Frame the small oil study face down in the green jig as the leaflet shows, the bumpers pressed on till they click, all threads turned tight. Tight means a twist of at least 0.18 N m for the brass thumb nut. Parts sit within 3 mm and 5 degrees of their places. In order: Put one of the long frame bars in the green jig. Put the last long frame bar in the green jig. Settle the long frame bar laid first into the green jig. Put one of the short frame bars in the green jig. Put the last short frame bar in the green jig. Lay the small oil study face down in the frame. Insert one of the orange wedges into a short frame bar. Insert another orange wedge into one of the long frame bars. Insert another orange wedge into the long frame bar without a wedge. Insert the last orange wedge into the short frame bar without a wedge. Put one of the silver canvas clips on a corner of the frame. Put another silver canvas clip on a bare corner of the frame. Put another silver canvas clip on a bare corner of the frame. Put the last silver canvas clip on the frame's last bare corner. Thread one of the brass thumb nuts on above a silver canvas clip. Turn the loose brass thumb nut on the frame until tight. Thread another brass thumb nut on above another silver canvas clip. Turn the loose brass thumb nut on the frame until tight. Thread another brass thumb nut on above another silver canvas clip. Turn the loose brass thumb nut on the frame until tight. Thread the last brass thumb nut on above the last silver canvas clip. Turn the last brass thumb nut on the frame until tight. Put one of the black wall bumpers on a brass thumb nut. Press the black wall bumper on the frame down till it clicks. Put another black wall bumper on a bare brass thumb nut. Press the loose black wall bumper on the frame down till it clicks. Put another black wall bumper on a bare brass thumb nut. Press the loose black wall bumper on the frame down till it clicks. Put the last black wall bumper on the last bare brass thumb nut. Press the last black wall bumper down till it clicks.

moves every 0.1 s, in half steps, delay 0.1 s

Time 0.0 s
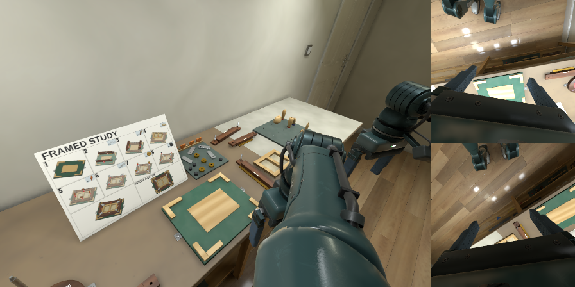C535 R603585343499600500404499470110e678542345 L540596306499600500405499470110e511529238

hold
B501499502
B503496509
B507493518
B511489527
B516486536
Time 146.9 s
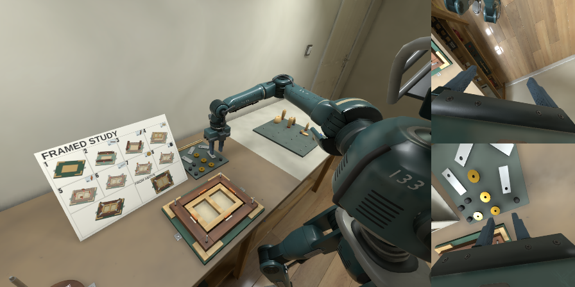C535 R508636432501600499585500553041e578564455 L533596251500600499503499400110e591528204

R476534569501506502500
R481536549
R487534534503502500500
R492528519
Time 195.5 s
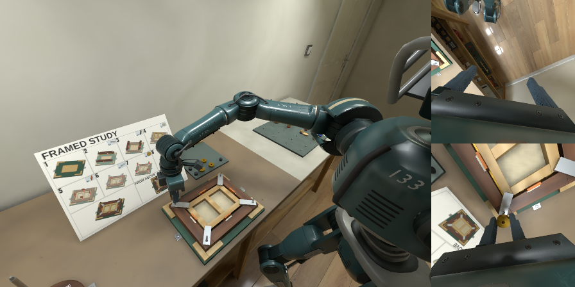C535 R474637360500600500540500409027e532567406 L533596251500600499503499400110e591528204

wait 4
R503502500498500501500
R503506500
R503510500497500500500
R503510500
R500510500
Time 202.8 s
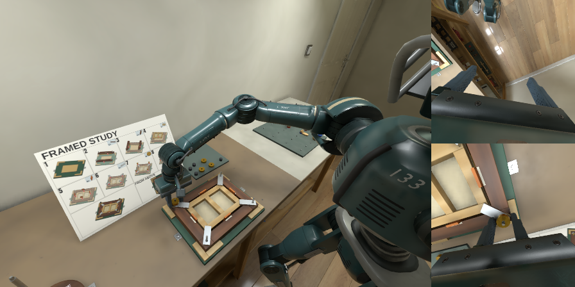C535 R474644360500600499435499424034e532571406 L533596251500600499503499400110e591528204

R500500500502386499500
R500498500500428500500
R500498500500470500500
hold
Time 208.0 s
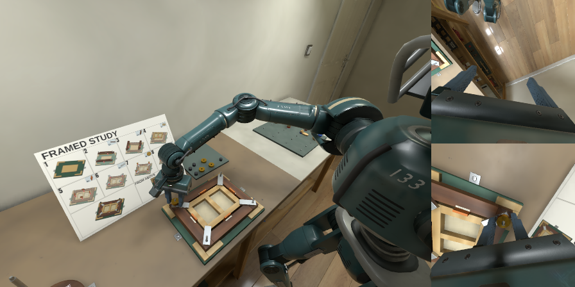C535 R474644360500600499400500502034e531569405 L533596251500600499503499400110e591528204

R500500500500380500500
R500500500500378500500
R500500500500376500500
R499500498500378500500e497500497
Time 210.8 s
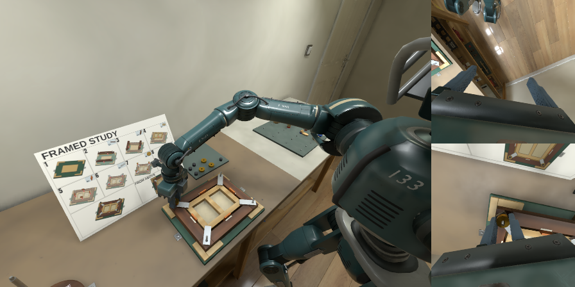C535 R474645360500600499550501587025e531565403 L533596251500600499503499400110e591529204

R500500500500622500500
R500500500500622500500
R500498500500622500500
R500498500500622500500
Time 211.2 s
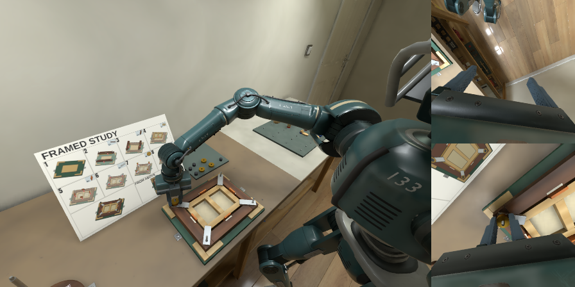C535 R474645360500600499598500518025e531563402 L533596251500600499503499400110e591529205

R500498500500614500500
R500498500500574500500
R500498500500528500500
hold
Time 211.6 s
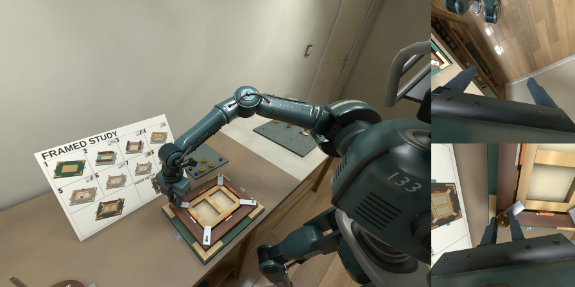C535 R474645360500600498584499446025e531562402 L533596251500600499503499400110e591529205

hold
hold
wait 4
R500496500500452500510
R500498500500404500509
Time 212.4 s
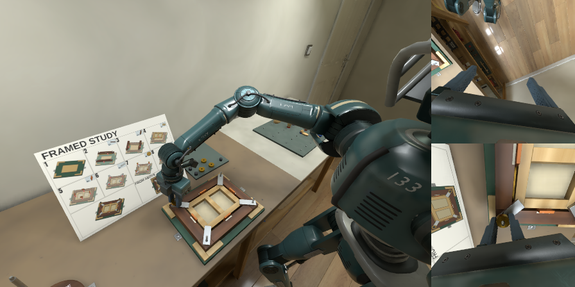C535 R474644360500600498589499454025e531562402 L533596251500600499503499400110e591529205

R501498502501380502500
R503502500502378499500
R502502499502378499500
R500500500500378500500e500506503
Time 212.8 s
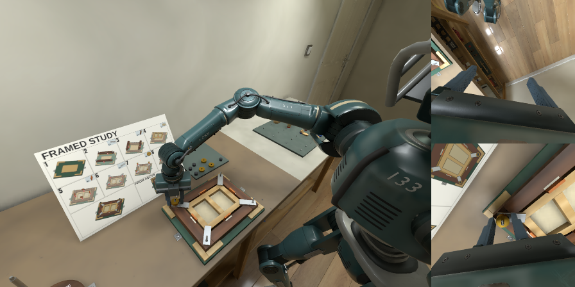C535 R474644360500600499592500539034e531565403 L533596251500600499503499400110e591529205

R500500500500378500500
R500500500500380500500
R500502500500380500500
R500500500500378500500
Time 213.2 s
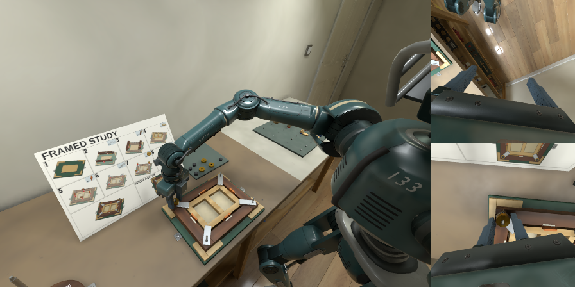C535 R474644360500600499530501595034e531566404 L533596251500600499503499400110e591529205

R500500500500378500500
R500500500500380500500
R500500500500378500500
R500500500500378500500e501500502
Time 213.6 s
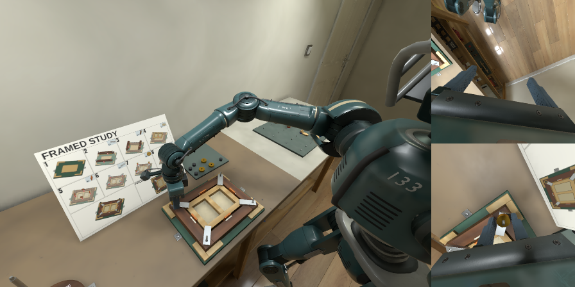C535 R474644360500600499455501590034e531568405 L533596251500600499503499400110e591529205

R500500500500380500500
R500500500500378500500
R500500500500380500500
R500500500500378500500
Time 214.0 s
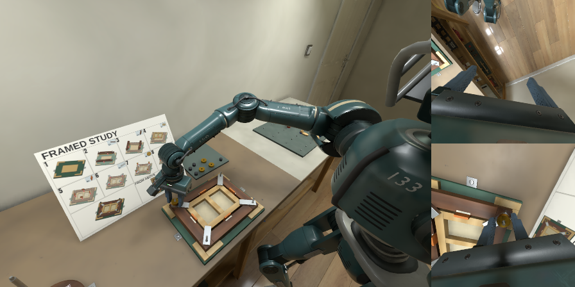C535 R474644360500600499403500524034e531568405 L533596251500600499503499400110e591529205

R502500499500378500500
R500500500500378500500
R500500500500378500500
R500500500502380499500
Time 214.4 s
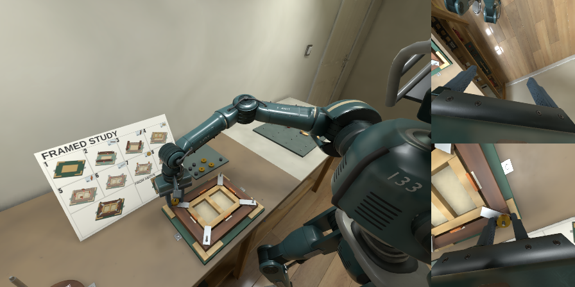C535 R474644360500600498426499433034e532571406 L533596251500600499503499400110e591529205

R500500500502378499500e500498497
R499500498500386500500
R499500498500426500500
R500502500
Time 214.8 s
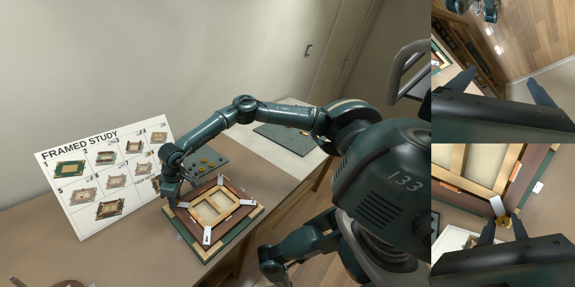C535 R474644360500600499491499400034e532571406 L533596251500600499503499400110e591529204

R500500500500496500500
hold
R500500500500508500481
R500500500500548500500
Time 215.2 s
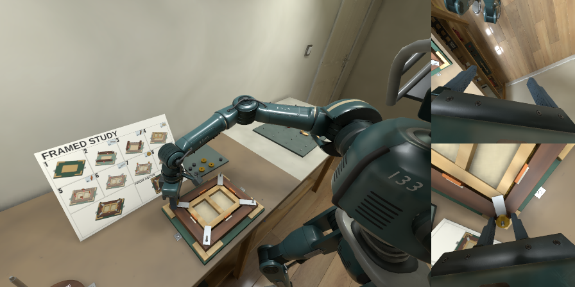C535 R474644360500600499493499400034e532571406 L534596251500600499503499400110e591529204

R500500500500592500500
R500500500500616500500
R500500500498620501500
R500500500500622500500
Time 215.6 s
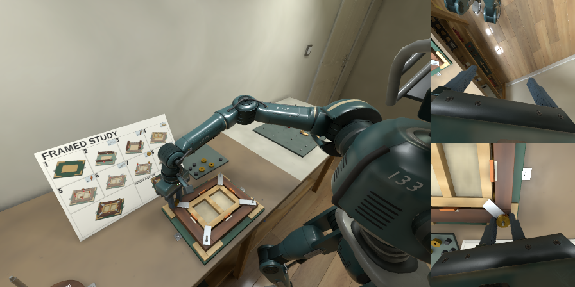C535 R474644360500600499426499432027e532571406 L533596251500600499503499400110e591529204

R500500500500622500500e499488498
R500500500500622500500
R500500500500620500500
R500500500500622500500
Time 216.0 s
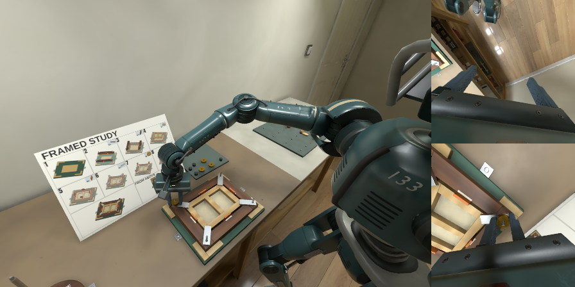C535 R474644360500600499401500512027e531569405 L533596251500600499503499400110e591529204

R501500502500624500500
R501500502500622500500
R500500500500622500500
R500500500500622500500e499486496 Le498500501
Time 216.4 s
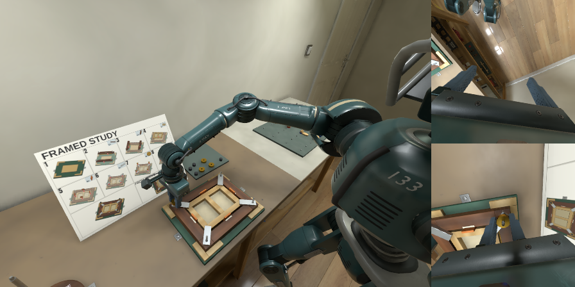C535 R474644360500600499446501584027e531568405 L533596251500600499503499400110e591529204

R500500500500622500500
R500500500500622500500
R500500500500622500500
R500500500500622500500
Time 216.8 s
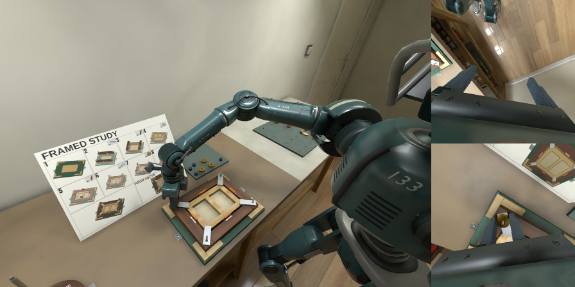C535 R474644360500600499530501595027e531566404 L533596251500600499503499400110e591529204

R500500500500620500500
R500500500500622500500
R500500500500624500500
R500500500500622500500e498486491
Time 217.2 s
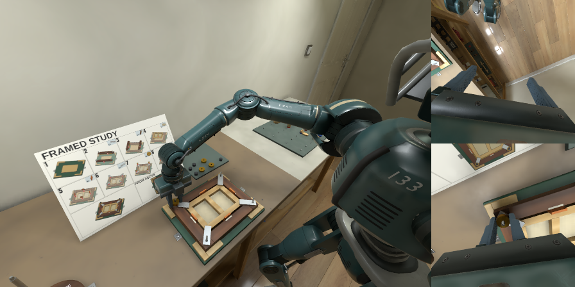C535 R474645360500600499592501539027e531565403 L533596251500600499503499400110e591529204

R500500500500622500500
R500498500500622500500
R500498500500612500500
R500498500500574500500
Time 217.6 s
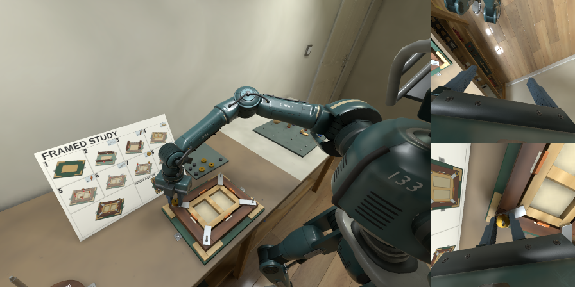C535 R474645360500600499590500456027e531562402 L533596251500600499503499400110e591529204

R500498500500530500500
hold
hold
R500498500500452500510
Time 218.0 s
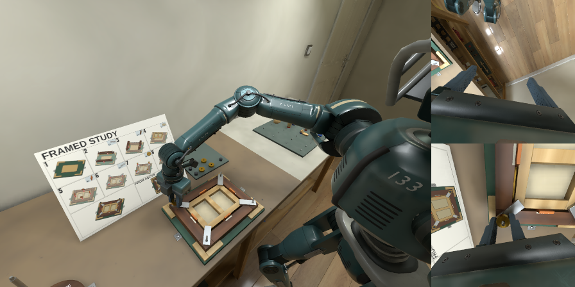C535 R474645360500600499583499445027e531562402 L533596251500600499503499400110e591529204

R500498500500402500507
R500500500500378500500
R500502500500378500500
R500502500500378500500
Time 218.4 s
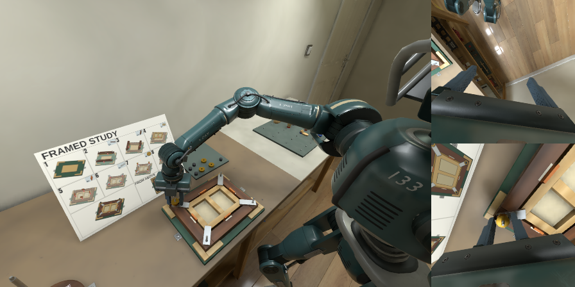C535 R474644360500600499600500507034e531563403 L533596251500600499503499400110e591529204

R500500500500378500500
R500502500500380500500
R500500500500380500500e500500500
R500500500500378500500
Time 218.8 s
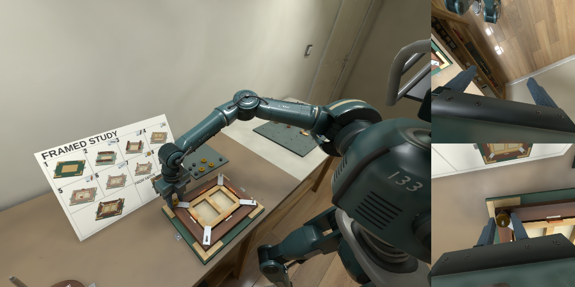C535 R474645360500600499550501587034e531566404 L533596251500600499503499400110e591529204

R499498498501378502500
R502502499500378500500
R502500499500378500500
R500500500500380500500
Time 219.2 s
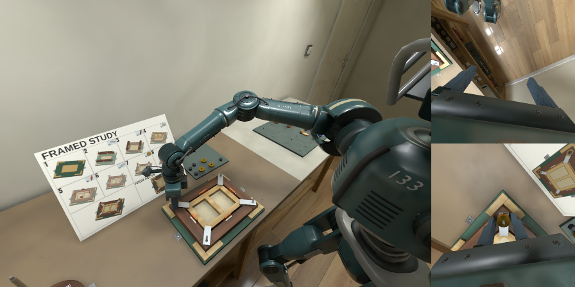C535 R474645360500600499476501597034e531567404 L533596251500600499503499400110e591528204

R498500501500378500500
R500500500500378500500
R500500500500380500500
R500500500500378500500
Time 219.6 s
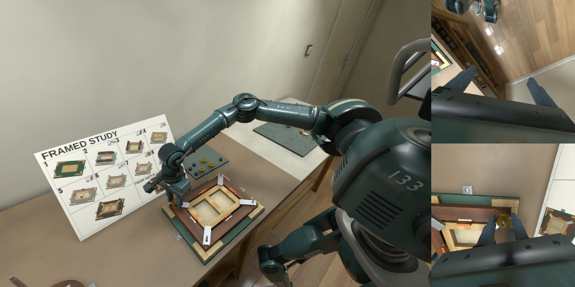C535 R474644360500600499406500534034e531569405 L533596251500600499503499400110e591528204

R500500500500378500500
R500500500500380500500
R502500499500378500500
R500502500500378500500e500500500
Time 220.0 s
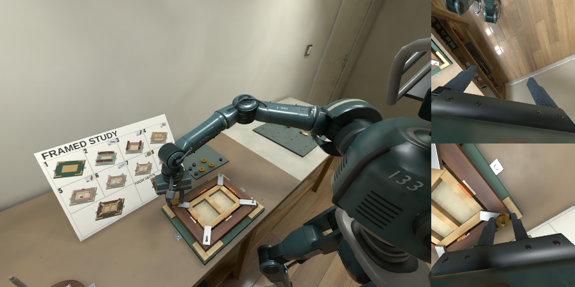C535 R474644360500600499409499460034e532570406 L533596251500600499503499400110e591528204

R500500500500378500500
R499498498500378500500
R500500500500386500500
R500502500500426500500
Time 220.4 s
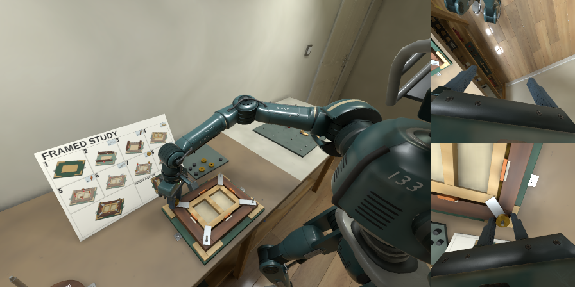C535 R474644360500600498482498402034e532571406 L533596251500600499503499400110e591529204

hold
hold
hold
hold
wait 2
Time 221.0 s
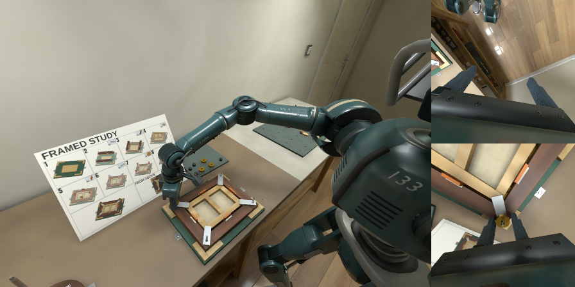C535 R474645360500600498494498400034e532571406 L533596251500600499503499400110e591529204

hold
R500500500500548500481
R500502500500596500500
R500502500500618500500
R500500500500620500500e496492495
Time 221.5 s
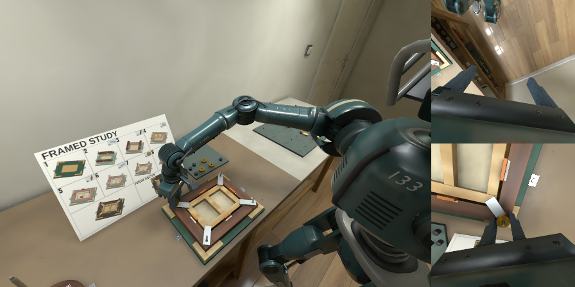C535 R474645360500600499444499417027e532571406 L534596251500600499503499400110e591529204

R500500500500624500500
R500500500500622500500
R500500500500620500500
R500500500500620500500
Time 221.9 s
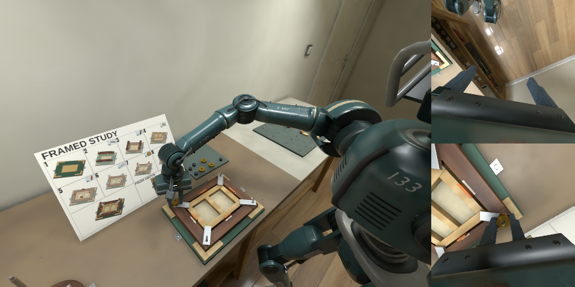C535 R474645360500600499402500480027e531570405 L533596251500600499503499400110e591529205

R500500500500622500500
R500500500500620500500e501486494
R500500500500622500500
R500500500500622500500
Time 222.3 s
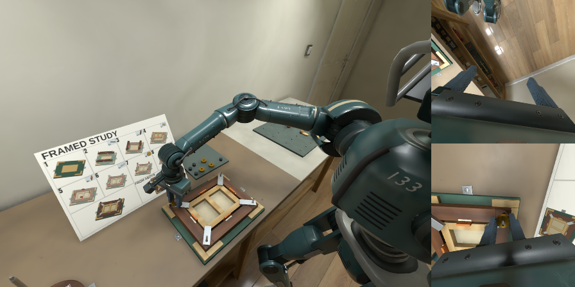C535 R474645360500600499429501570027e531568404 L533596251500600499503499400110e591529205

R500500500500622500500
R500500500500622500500
R500500500500620500500
R500500500500620500500
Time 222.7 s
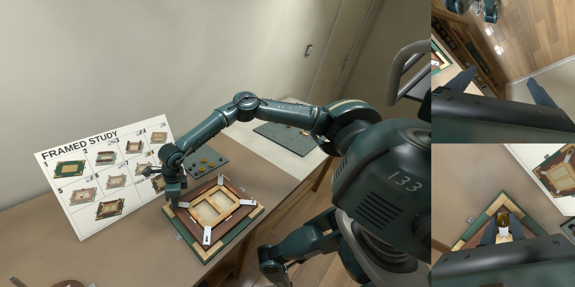C535 R474645360500600499497501600027e531567404 L533596251500600499503499400110e591529204

R500500500500622500500
R500500500500622500500
R500500500500622500500e501484494
R500500500500622500500
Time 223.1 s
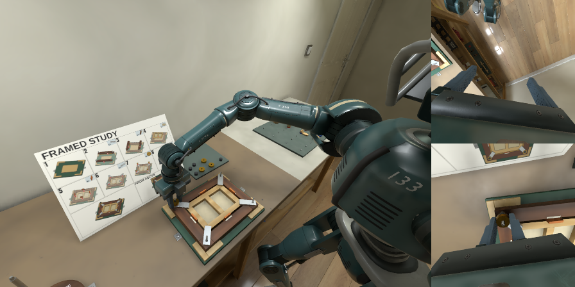C535 R474645360500600499575501567027e531566404 L533596251500600499503499400110e591529204

R500500500500622500500
R500500500500622500500
R500500500500620500500
R500500500500614500500
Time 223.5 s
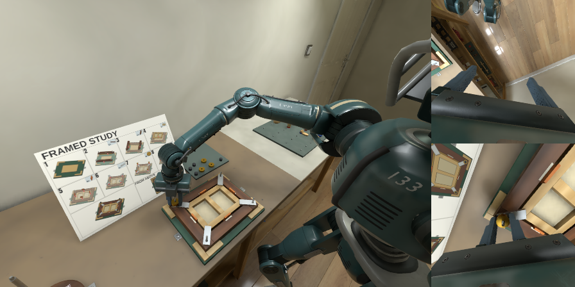C535 R474645360500600499599500486027e531563402 L533596251500600499503499400110e591529204

R498500501500574500500
R500500500500500500500
hold
hold
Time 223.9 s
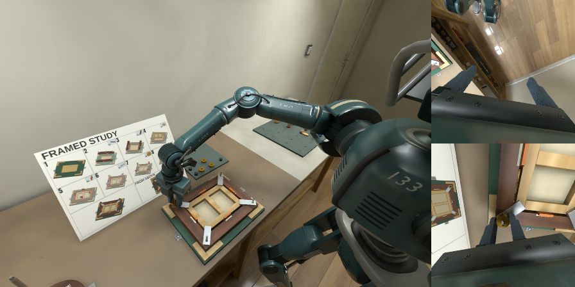C535 R474645360500600499590499456027e531562402 L533596251500600499503499400110e591529204

hold
hold
hold
R500500500500500500510
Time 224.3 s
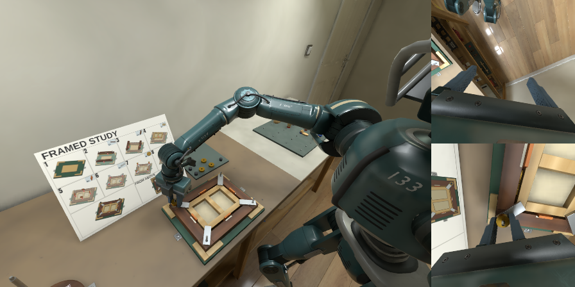C535 R474645360500600499590499457027e531563402 L533596251500600499503499400110e591529204

R500500500500500500507
hold
hold
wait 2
R500500500500464500500
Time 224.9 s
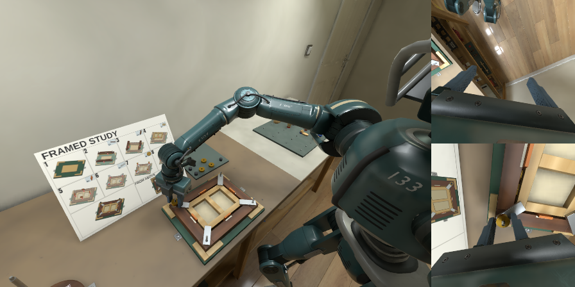C535 R474645360500600499590499457034e531563402 L533596251500600499503499400110e591529204

R500500500500428500500
R500500500500410500500
R500500500500410500500
R500500500500410500500
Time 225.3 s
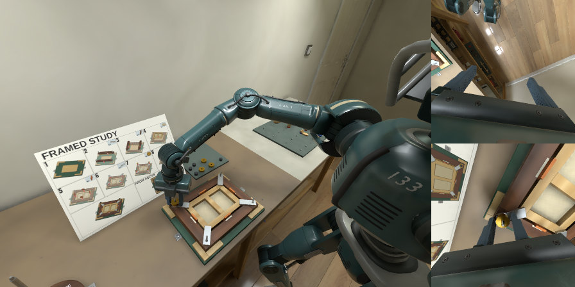C535 R474645360500600499600500504034e531564403 L533596251500600499503499400110e591529204

R500500500500416500500
R500500500500446500500
R500500500500478500500
hold
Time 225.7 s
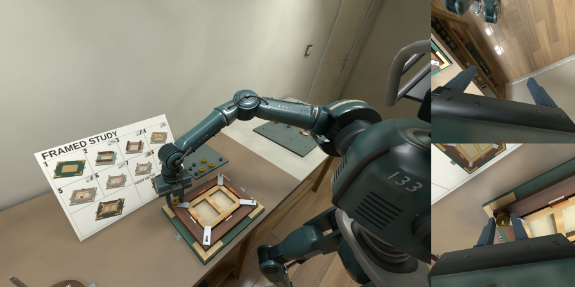C535 R474645360500600499587500549034e531565403 L533596251500600499503499400110e591529204

hold
R500500500500502500481
hold
hold
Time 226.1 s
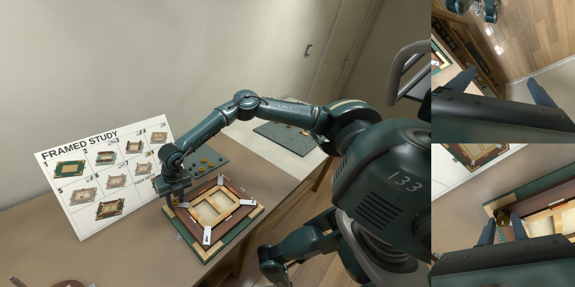C535 R474645360500600499586500550026e531565403 L533596251500600499503499400110e591529204

hold
hold
hold
R500500500500516500500
